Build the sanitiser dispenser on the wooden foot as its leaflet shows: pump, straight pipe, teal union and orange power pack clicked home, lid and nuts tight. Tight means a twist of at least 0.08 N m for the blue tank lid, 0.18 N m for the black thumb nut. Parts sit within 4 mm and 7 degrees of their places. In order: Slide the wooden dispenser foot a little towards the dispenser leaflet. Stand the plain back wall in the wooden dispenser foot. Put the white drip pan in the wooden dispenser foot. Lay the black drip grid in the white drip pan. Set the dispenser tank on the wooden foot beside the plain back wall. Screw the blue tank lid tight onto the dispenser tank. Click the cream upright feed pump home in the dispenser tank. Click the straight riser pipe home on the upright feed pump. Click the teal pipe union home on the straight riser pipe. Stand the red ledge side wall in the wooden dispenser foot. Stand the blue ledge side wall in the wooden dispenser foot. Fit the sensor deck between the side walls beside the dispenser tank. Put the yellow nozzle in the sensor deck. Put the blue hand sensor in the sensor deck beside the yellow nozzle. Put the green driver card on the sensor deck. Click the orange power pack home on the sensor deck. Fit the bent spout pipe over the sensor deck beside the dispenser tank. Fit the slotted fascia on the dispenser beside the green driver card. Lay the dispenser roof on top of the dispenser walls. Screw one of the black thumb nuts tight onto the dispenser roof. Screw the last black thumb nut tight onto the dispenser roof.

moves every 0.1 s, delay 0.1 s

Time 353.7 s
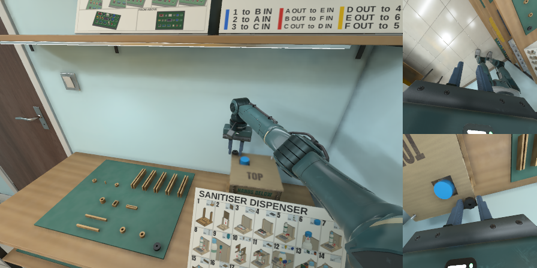C530 R537615403500600501400500509032e556563330 L391565256500600501592500540030e370535188 E476530

R500500500500449500500
R500500500500448500500
R500500500500448500500
R500500500500448500500
R500500500500448500500
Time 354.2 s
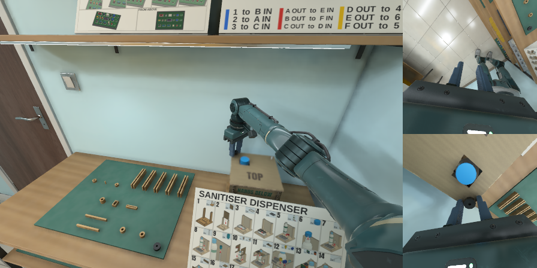C530 R537615403500600501444501417032e557563330 L391565256500600501592500540030e370535188 E476530

R500500500500448499500
R500500500500447499500
R500500500500448500500e503495502
R500500500500449500500
R501500500500449500500
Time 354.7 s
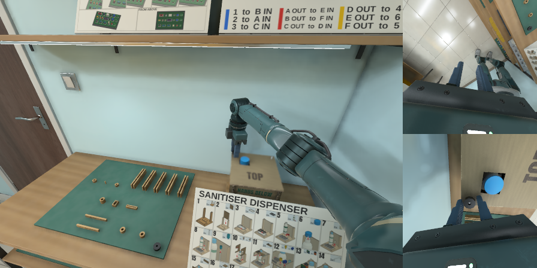C530 R537615403500600501537501407032e558561330 L391565256500600501592500540030e370535188 E476530

R499500500500452500500
R500500500500469500500
R500500500500488500500
hold
R500500500500500500468
